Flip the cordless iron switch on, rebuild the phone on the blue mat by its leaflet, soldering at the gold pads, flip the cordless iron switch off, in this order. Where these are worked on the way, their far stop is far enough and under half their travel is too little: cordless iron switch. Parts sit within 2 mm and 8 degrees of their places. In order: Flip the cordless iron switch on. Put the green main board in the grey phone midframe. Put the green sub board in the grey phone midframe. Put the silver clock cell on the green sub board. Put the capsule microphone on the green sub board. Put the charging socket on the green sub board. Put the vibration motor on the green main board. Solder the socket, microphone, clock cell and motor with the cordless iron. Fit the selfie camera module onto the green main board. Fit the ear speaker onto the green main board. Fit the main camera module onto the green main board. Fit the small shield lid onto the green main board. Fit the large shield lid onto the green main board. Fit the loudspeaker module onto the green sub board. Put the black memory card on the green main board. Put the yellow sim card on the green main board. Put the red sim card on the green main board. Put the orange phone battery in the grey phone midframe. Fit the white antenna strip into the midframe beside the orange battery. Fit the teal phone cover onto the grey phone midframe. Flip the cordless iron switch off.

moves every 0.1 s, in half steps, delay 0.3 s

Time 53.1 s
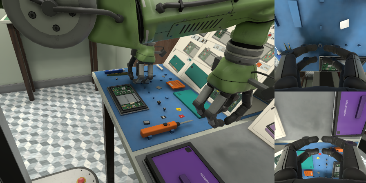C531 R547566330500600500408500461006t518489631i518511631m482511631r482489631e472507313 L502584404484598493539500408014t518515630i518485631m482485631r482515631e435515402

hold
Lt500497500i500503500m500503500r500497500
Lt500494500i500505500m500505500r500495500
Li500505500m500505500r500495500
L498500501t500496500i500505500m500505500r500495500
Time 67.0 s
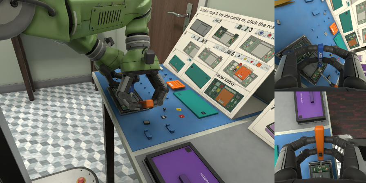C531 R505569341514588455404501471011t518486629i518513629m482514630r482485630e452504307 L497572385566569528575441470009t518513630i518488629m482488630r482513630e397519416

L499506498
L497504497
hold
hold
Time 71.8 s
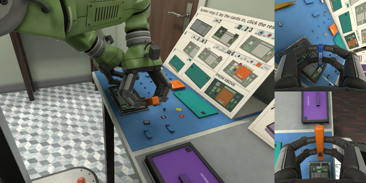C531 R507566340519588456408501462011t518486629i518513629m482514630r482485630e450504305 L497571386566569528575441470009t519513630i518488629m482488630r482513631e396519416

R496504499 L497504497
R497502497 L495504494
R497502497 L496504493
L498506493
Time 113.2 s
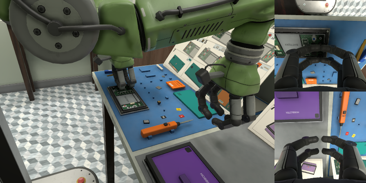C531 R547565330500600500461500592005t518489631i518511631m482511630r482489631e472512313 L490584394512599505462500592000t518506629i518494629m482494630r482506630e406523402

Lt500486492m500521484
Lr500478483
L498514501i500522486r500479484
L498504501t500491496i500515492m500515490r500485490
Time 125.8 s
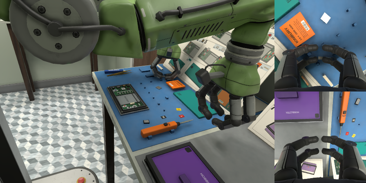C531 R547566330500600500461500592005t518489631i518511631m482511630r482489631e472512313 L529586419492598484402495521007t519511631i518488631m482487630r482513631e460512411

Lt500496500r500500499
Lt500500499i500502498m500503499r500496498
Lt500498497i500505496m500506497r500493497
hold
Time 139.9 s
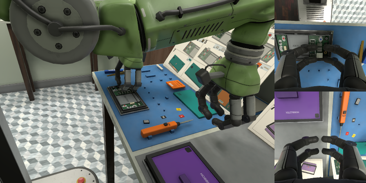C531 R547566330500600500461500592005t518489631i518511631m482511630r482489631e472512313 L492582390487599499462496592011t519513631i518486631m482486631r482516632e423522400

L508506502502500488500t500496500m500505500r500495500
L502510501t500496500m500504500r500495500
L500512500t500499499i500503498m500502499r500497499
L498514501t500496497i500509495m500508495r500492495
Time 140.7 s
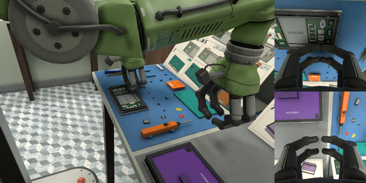C531 R547565330500600500461500592005t518489631i518511631m482511630r482489631e472512313 L499583393513599505461500592000t519507630i518495630m482494631r482506631e415524400

Li500522484
R499500502t500498500i500503500m500502500r500498500
R492502506t500493500i500508500m500507500r500493500 L495504503t500490495i500516490m500517488r500483488
R483506516i500507500 L495494503t500498499i500503498m500505496r500495496
R467512528500494500500 L495484503t500504502i500494502m500495500r500504500
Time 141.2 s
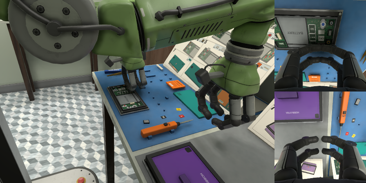C531 R547565330500600500461500592005t518489631i518511631m482511630r482489631e472512313 L499584393513599505461500592000t519506628i518496628m482495630r482506630e415524400

R451518538501486498500 L495476509t500505501i500493501m500494500r500505500
R435526543502468494500 L495468530500500500500m500495501
R429528548504450493500 L495466557499500502500
R433526543506440493500 L495466588498500506500
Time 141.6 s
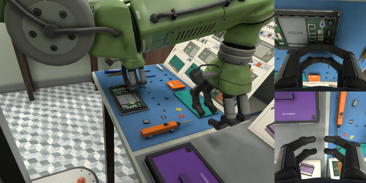C531 R544567333500600500460500592019t518482631i518517631m482517630r482483631e469513314 L499583393513599505461500592000t519507630i518495629m482494630r482507630e415524401

R442524535507438496500 L496468611498500508500
R448522528507438496500 L497470622498500508500
R451518525507440496500 L494470624497500510500
R452516521507440496500 L494472624499500510500
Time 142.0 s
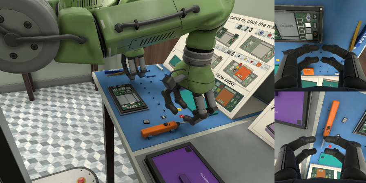C531 R530573342504600502433501574020t518482631i518518631m482518630r482482631e457515311 L498576404511599504461500592006t519511630i518489630m482489631r482511630e415523400

R453516519509440498500 L494472619499500510500
R454514515509438498500 L494476605500500508500
R456512514509440498500 L496480582500500506500
R463510512509450498500 L497486558501500504500
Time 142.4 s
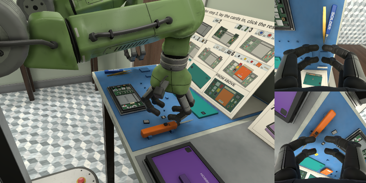C531 R521576348504600508410500543020t518482631i518518631m482518630r482482631e449516307 L497571427506600501462501592006t519511630i518489630m482489631r482511630e423521403

R472508508506460500500 L498492535
R480512504504476501500 L497496516
R487512502502490501500
R494508500
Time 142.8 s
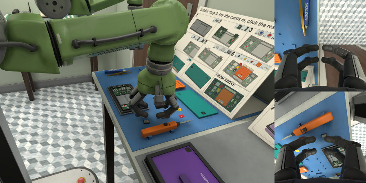C531 R511580352500599516400500497020t518482631i518518631m482518630r482482631e444515304 L496566448501600500462501592006t519511630i518489630m482489631r482511630e431518410

hold
R500500500500500500500
hold
R498500499
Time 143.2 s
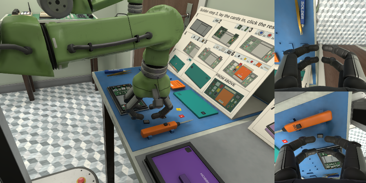C531 R508582353498599517401500485020t518482631i518518631m482518630r482482631e443516303 L496566450501600500462500592006t519511630i518489630m482489631r482511630e432518410

R498506501
R496510505500502500500
R498514506
R499516502
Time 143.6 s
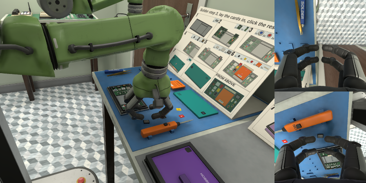C531 R508582353498599517401500485020t518482631i518518631m482518630r482482631e443516303 L496566450500600500462500592006t519511630i518489630m482489631r482511630e432518410

R498512499
R498506499
R498502499
hold
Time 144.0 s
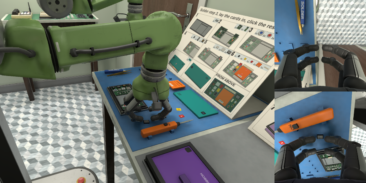C531 R508585354498599517401500486020t518482631i518518631m482518630r482482631e444516303 L496566450501600500462500592006t519511630i518489630m482489631r482511630e432518410

R499500498
Rt500506500i500495500m500495500r500505500
hold
R498500499t500505500i500495500m500495500r500505500
Rt500498500m500495500r500505500
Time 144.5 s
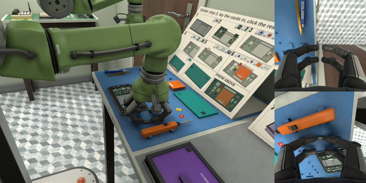C531 R508586354498599517401500486020t518482631i518518631m482518630r482482631e444517303 L496566450501600500462500592006t519511630i518489630m482489631r482511630e432518410

Rt500498500i500500499m500495500r500505500
Rm500495500r500505500
Rm500495500r500505500
Rm500495500r500505500
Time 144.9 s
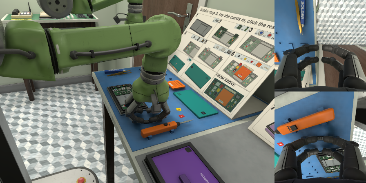C531 R508586354498599517401500486012t518486631i518514631m482512631r482488631e444517303 L496566450501600500462500592006t519511630i518489630m482489631r482511630e432518410

Rt500502499i500498499m500499499r500502499
Rt500505498i500494498m500496497r500504497
Rt500506498i500493497m500495496r500505496
Rt500504499i500494498
Rt500504498i500493497
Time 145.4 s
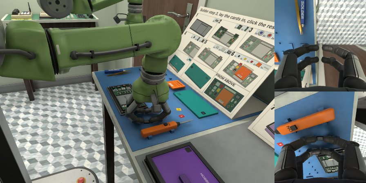C531 R508586354498599517401500486013t518485631i518514630m482507631r482493631e444517303 L496566450500600500462500592006t519511630i518489630m482489631r482511630e432518410

Rm500495498
Rr500505498
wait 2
R498494499
R499486502500502500500
R499480510500514500500
R499480518502528501500
R497486524502544501500
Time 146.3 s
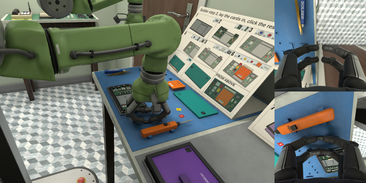C531 R508586354498599517401500486011t518487631i518514630m482506630r482494630e444516303 L496566450501600500462500592006t519511630i518489630m482489631r482511630e432518410

R496490526500558500500
R496494528500566500500
R498496529500568500500
R496498526500568500500
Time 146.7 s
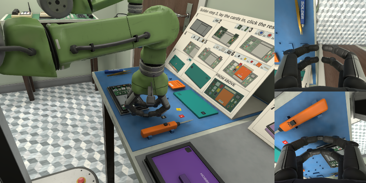C531 R508582357501598517400500505011t518487631i518514631m482506630r482494630e444516303 L496566450501600500462500592006t519511630i518489630m482489631r482511630e432518410

R497498524502568501500
R498498522502568501500
R498500522500566500500
R498498520500558500500
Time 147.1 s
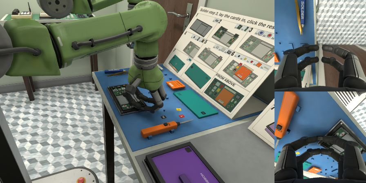C531 R508581363509599514414500551011t518487631i518514631m482506630r482494630e446518302 L496566450501600500462500592006t519511630i518489630m482489631r482511630e432518410

R498500514500548500500
R497500510502532501500
R498502506500518500500
R499500504500508500500
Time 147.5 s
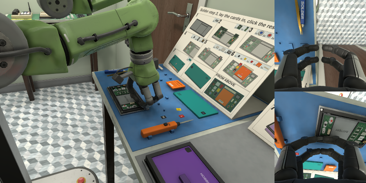C531 R508581368514599509446500584011t518487631i518514631m482506630r482494630e449519303 L496566450501600500462500592006t519511630i518489630m482489631r482511630e432518410

hold
hold
R499502498
hold
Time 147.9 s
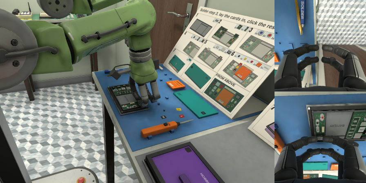C531 R508582369516599507461500592011t518487631i518514631m482506630r482494630e450519305 L496566450501600500462500592006t519511630i518489630m482489631r482511630e431518410

R498504499
R498504499
hold
R499502498t500503498i500494497m500496498r500504498
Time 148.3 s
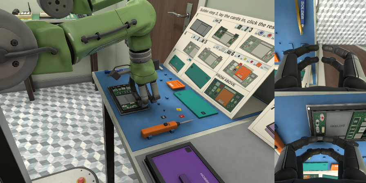C531 R508582369516599507461500592011t518487631i518514631m482506630r482494630e450519305 L496566450501600500462500592006t519511630i518489630m482489631r482511630e431518410

Rt500501499i500498499m500499499r500501499
Rt500499500i500501500m500501500r500499500
R498500499t500498500i500502500m500501500r500499500
Rt500497500i500503500m500502500r500498500
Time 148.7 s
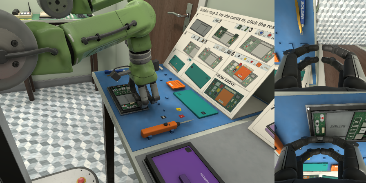C531 R508583369516599507461500592011t518487631i518514631m482506630r482494630e450519305 L496566450501600500462500592006t519511630i518489630m482489631r482511630e431518410

Rt500497500i500504500m500508500r500492500
Ri500502500
Ri500499500
Rt500499500
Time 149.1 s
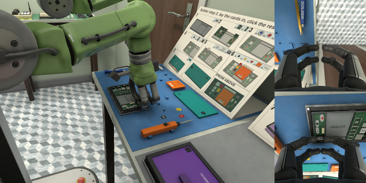C531 R508583369516599507461500592015t518484630i518516631m482508630r482492630e450519305 L496566450501600500462500592006t519511630i518489630m482489631r482511630e431518410

hold
hold
hold
R498492499
R500488500t500504500i500497500m500498500r500503500
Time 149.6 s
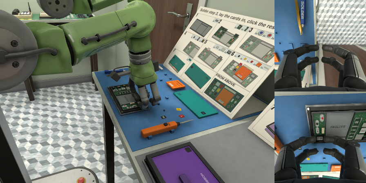C531 R508583369516599507461500592017t518483630i518516630m482515630r482485630e450519305 L496566450501600500462500592006t519511630i518489630m482489631r482511630e431518410

R502490501499500502500t500506500i500495500m500495500r500505500
R504496499498500506500i500495500
R504498501t500504500i500495500m500495500r500505500
R502498501t500503500i500495500m500495500r500505500
R500502500t500503500i500495500m500495500r500505500
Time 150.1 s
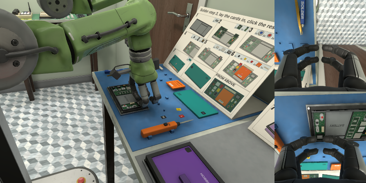C531 R508582370515599507461500592011t518486630i518513631m482513630r482487630e450519305 L496566450501600500462500592006t519511630i518489630m482489631r482511630e431518410

R499506498t500504500i500495500m500495500r500505500
R499512498t500504500
R498514499t500504500
R498516499t500502498i500495497m500494496r500506496
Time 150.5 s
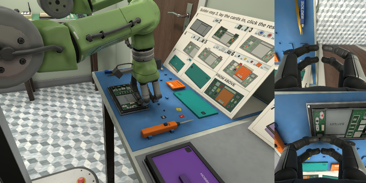C531 R509582370513599506461500592002t518490630i518508631m482508630r482492631e451519306 L496566450500600500462500592006t519511630i518489630m482489631r482511630e432518410

R499520498t500508495i500486491m500485490r500515490
Rt500513491i500479484m500478482r500523482
R499516496498500499500t500514491i500477484m500476481r500524481
Ri500478485m500477482
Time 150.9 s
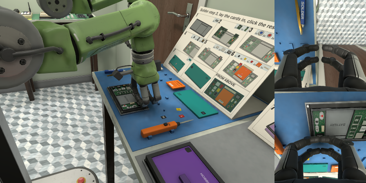C531 R509583370513599506461499592000t518493630i518505630m482506631r482494631e451519307 L496565450501600500462500592006t519511630i518489630m482489631r482511630e432518410

hold
R497512495r500523482
R497504495t500509495i500484491m500483488r500517487
R497494495t500501500i500497499m500495496r500504496
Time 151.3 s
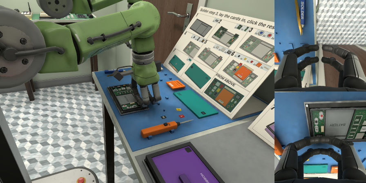C531 R509584370513599506461500592000t519494628i518504628m482505630r482495630e452520307 L496566450501600500462500592006t519511630i518489630m482489631r482511630e432518410

R500488494500498500500t500496502i500506502m500505500r500495500
R502484494501492498500t500497502i500506502m500505501
R505488491501480498500t500492502i500510502m500509501r500491501
R507494490501466498500t500492501i500510501m500509501r500491501
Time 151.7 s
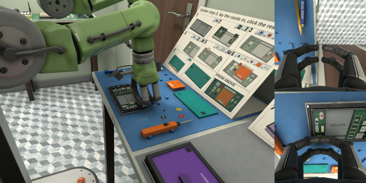C531 R509583370513599505461500592000t519493629i518504629m482505630r482494630e452520307 L496566450500600500462500592006t519511630i518489630m482489631r482511630e432518410

R512496487501450498500i500507500
R515498486501440498500
R517500484500434500500t500499500
R517500484500432500500
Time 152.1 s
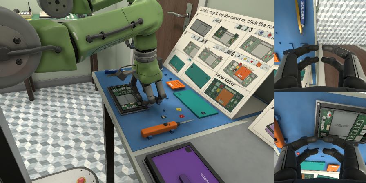C531 R510581368512599508444500583014t519485631i518515631m482515631r482485631e451519306 L496565450501600500462500592006t519511630i518489630m482489631r482511630e431518410

R517498484502434499500
R515498484502434499500
R515498484501434498500
R517498486501434498500e515488513 Le500502500
